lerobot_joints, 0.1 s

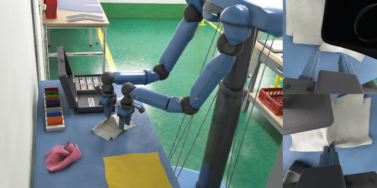R joints -13 21 77 2 -99 -120, 543 -103 66, -3 3 -100, 73 68 0, 2. L joints -31 14 84 0 -95 -15, 465 -19 47, 3 -3 -100, -73 -69 0, 44. Torso joints 745. Base. Camera 792 1426 1102, -23 -83 -50, -97 23 8
{"right_j1.pos": -12.7, "right_j2.pos": 20.5, "right_j3.pos": 77.4, "right_j4.pos": 2.1, "right_j5.pos": -99.2, "right_j6.pos": -120.0, "right_grip.pos": 2, "left_j1.pos": -31.2, "left_j2.pos": 13.5, "left_j3.pos": 84.1, "left_j4.pos": 0.5, "left_j5.pos": -95.0, "left_j6.pos": -15.4, "left_grip.pos": 47, "t1.pos": 745.2, "forward.pos": 0.0, "left.pos": 0.0, "turn_left.pos": 0.0}

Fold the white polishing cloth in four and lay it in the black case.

{"right_j1.pos": -12.7, "right_j2.pos": 20.5, "right_j3.pos": 77.4, "right_j4.pos": 2.1, "right_j5.pos": -99.2, "right_j6.pos": -120.1, "right_grip.pos": 4, "left_j1.pos": -31.2, "left_j2.pos": 13.6, "left_j3.pos": 83.4, "left_j4.pos": 0.5, "left_j5.pos": -94.4, "left_j6.pos": -15.4, "left_grip.pos": 47, "t1.pos": 745.2, "forward.pos": 0.0, "left.pos": -0.1, "turn_left.pos": 0.0}
